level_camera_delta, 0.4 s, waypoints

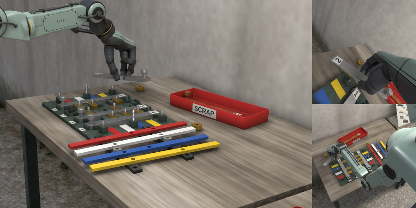R -115 426 1701, 10 99 -4, 61 -3 79, 23, tips 19 34 148, 31 76 150, 8 77 150, -13 52 68. Base. Camera 501, 0 30 95, 100 -1 0

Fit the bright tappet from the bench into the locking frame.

R488496464498552501486t505540484i497478492m499481492r500500500 B500500500
